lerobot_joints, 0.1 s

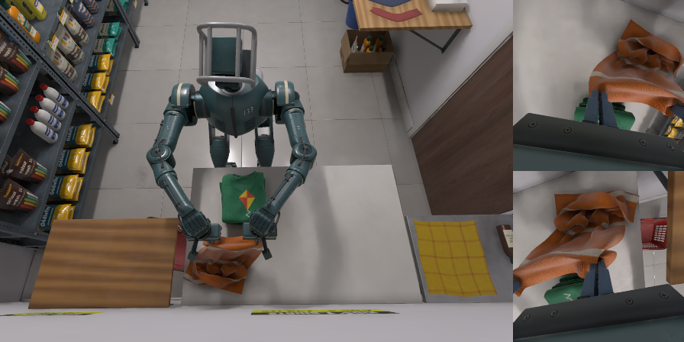R joints 105 8 -89 42 99 -98 36, 611 -82 169, 7 6 -100, 0 -100 -6, 3. L joints 105 9 -86 43 97 -100 36, 610 92 174, 6 -7 -100, 0 -100 7, 4. Torso joints 267. Base. Camera 781 103 1182, -40 -1 -92, 1 100 -2
{"right_j1.pos": 105.4, "right_j2.pos": 7.5, "right_j3.pos": -89.0, "right_j4.pos": 42.3, "right_j5.pos": 98.9, "right_j6.pos": -98.0, "right_j7.pos": 36.3, "right_grip.pos": 3, "left_j1.pos": 104.7, "left_j2.pos": 9.1, "left_j3.pos": -85.8, "left_j4.pos": 43.3, "left_j5.pos": 96.7, "left_j6.pos": -99.5, "left_j7.pos": 35.7, "left_grip.pos": 4, "t1.pos": 267.2, "forward.pos": 0.0, "left.pos": 0.0, "turn_left.pos": 0.0}

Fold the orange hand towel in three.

{"right_j1.pos": 106.6, "right_j2.pos": 6.3, "right_j3.pos": -88.4, "right_j4.pos": 40.2, "right_j5.pos": 98.7, "right_j6.pos": -99.4, "right_j7.pos": 35.6, "right_grip.pos": 3, "left_j1.pos": 106.0, "left_j2.pos": 9.0, "left_j3.pos": -85.2, "left_j4.pos": 42.6, "left_j5.pos": 96.4, "left_j6.pos": -100.6, "left_j7.pos": 35.1, "left_grip.pos": 4, "t1.pos": 267.2, "forward.pos": -0.2, "left.pos": 0.0, "turn_left.pos": 0.0}
